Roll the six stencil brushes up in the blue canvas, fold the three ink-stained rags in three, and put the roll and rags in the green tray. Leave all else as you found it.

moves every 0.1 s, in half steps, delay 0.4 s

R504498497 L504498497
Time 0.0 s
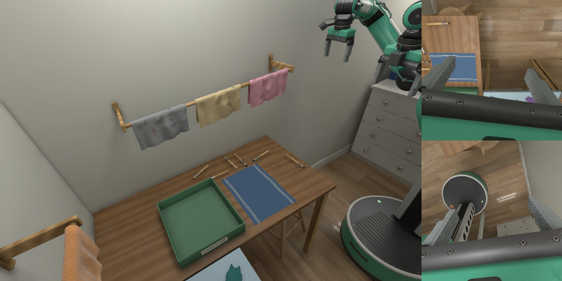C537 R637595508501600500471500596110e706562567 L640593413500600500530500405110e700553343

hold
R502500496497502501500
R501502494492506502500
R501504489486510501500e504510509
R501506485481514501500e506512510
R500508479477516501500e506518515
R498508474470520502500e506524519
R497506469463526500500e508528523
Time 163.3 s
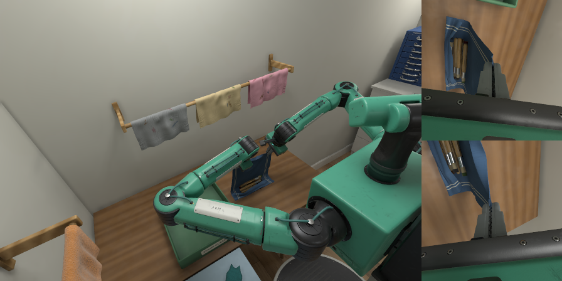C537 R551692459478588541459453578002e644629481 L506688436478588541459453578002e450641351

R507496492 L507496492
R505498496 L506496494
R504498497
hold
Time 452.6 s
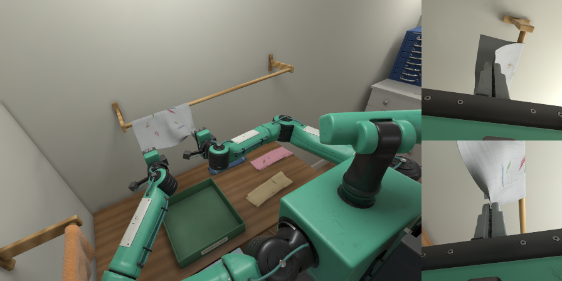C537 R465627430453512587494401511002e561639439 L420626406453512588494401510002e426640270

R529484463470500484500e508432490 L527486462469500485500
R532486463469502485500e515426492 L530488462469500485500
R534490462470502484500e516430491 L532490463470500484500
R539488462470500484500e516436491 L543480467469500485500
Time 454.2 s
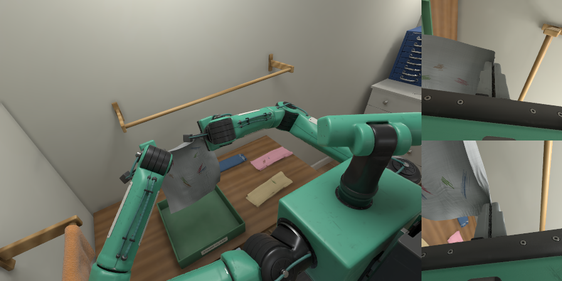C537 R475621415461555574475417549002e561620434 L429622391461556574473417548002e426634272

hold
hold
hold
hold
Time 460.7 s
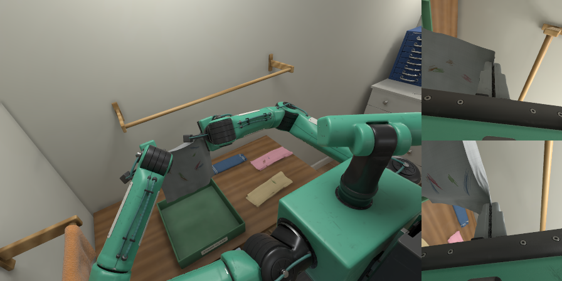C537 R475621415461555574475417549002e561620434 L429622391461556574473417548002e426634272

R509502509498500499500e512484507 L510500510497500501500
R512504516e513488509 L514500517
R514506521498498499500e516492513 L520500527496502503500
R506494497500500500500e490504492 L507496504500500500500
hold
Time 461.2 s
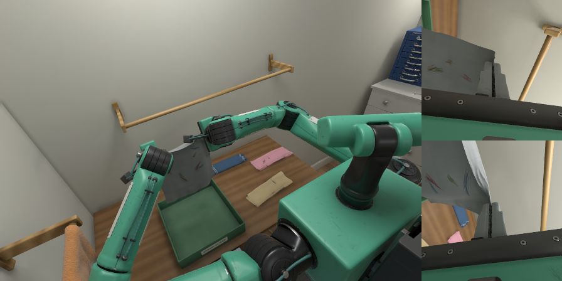C537 R475622416461555574475417549002e562619434 L429623391461556573472417548002e426634272

hold
hold
R504500500
hold
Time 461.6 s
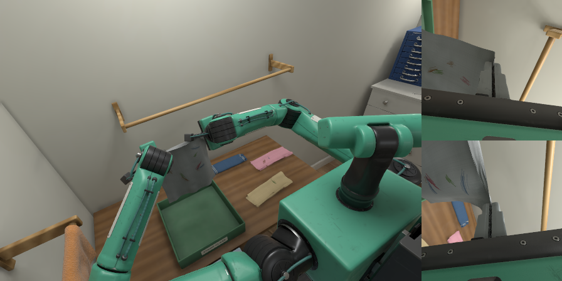C537 R475622416461556573474417550002e564618435 L428624391461556573471418549002e426633273

hold
hold
hold
hold
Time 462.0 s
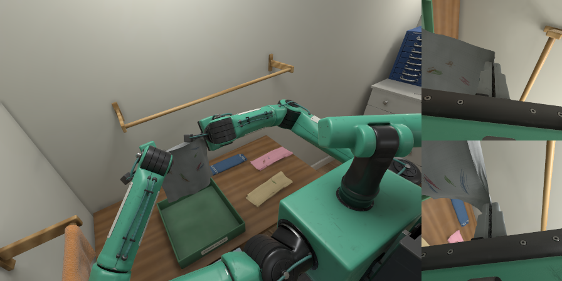C537 R475622416462556573474417550002e563619435 L428624391461556573471417548002e426634273

R506500501 L508498502
R506510501e496512498 L508506502e500512500
R506518501e496522498 L506516501e500522500
R504518500e497522496 L502520501e501526498
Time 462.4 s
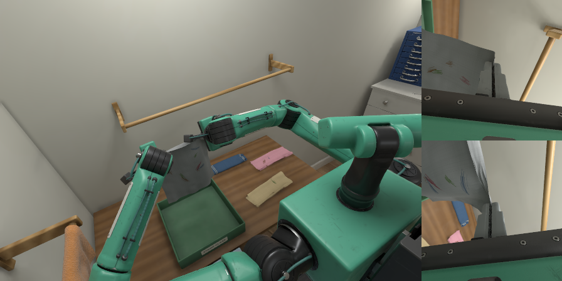C537 R475622416462556573474417550002e563619435 L428624391461556573471417548002e426634273

R501508498 L499510497
hold
hold
hold
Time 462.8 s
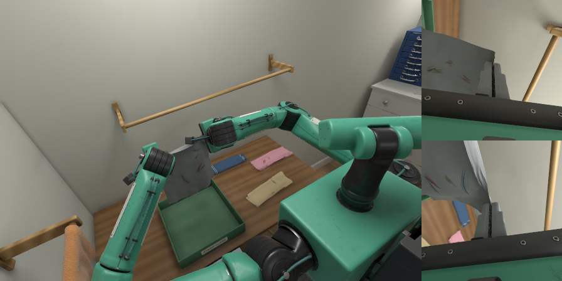C537 R476626417462556573474417550002e563622435 L429627393461556573472417549002e426637273

hold
hold
hold
hold
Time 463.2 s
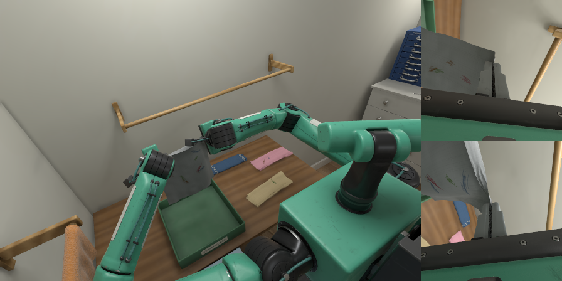C537 R475626416462556573474417550002e563622435 L429627392461556573472417549002e426637273

hold
hold
hold
hold
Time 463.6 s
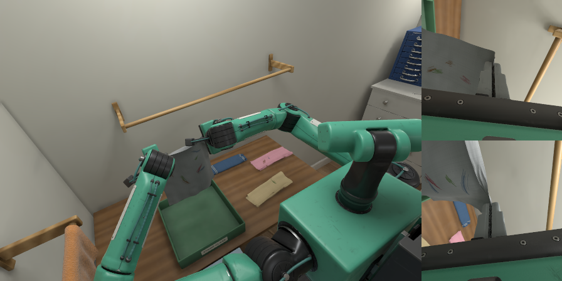C537 R475626417462556573474417550002e563622435 L429627392461556573472417549002e426637273

hold
hold
hold
hold
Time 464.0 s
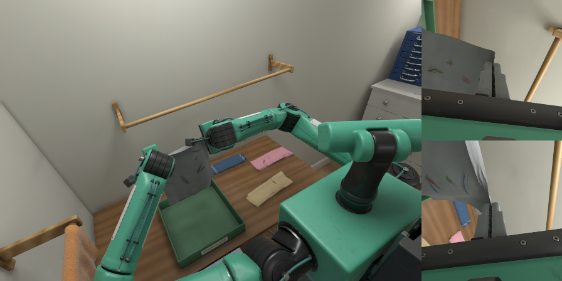C537 R475626417462556573474417550002e563622435 L429627392461556573472417549002e426637273

hold
hold
hold
hold
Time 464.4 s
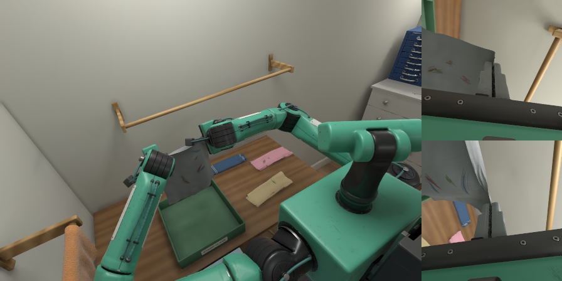C537 R475626417462556573474417550002e563622435 L429627392461556573472417549002e426637273

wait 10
R504506497e498512499 L504506497e500510500
R504522497e498526499 L504522497e500526500
R503532499e498536499 L503532499e499536502
R502530501e500536500 L502530501e499534502
R504518500e500524500 L503518499e499522502
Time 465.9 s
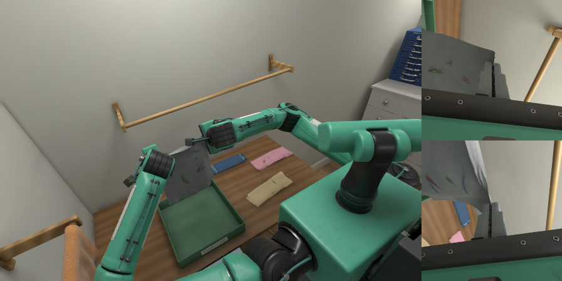C537 R475626417462556573474417550002e563623435 L429627392461556573472417549002e426638273

R505504498e502510501 L505504498
hold
hold
hold
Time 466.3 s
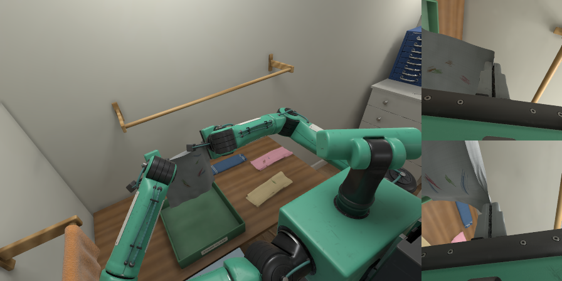C537 R475633417462556573474417550002e563629435 L429634392461556573472417549002e426644273

hold
hold
B500496501
B500486501
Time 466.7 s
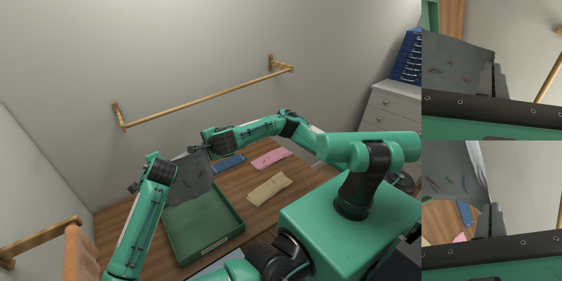C537 R475633417462556573474417550002e563630435 L429635392461556573472417549002e426645273

B500472500
R511496504499500502500 B500458500
B500449500
B500445500
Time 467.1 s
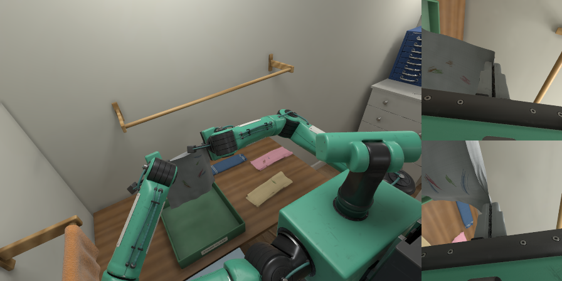C537 R475633417462556573474417550002e563630435 L429635392461556573471417549002e427645273

B500446500
B500452501
L496500495500500500500 B500463501
B500476500
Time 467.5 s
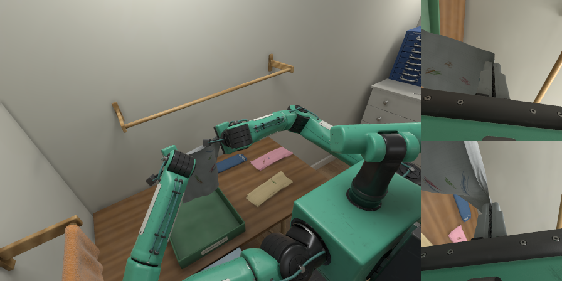C537 R491633425461556573474417550002e579630443 L445635400461556573472417549002e441644281

L497500496
hold
hold
hold
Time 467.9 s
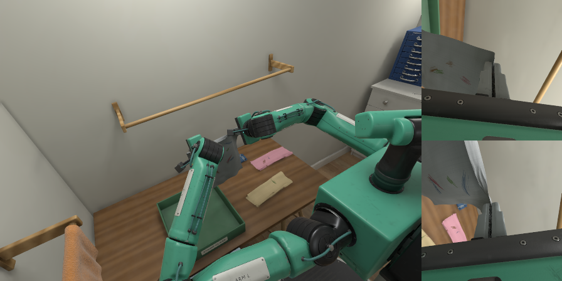C537 R511633435461556573474417550002e598630453 L465634410461556573472417549002e462645291

hold
hold
hold
hold
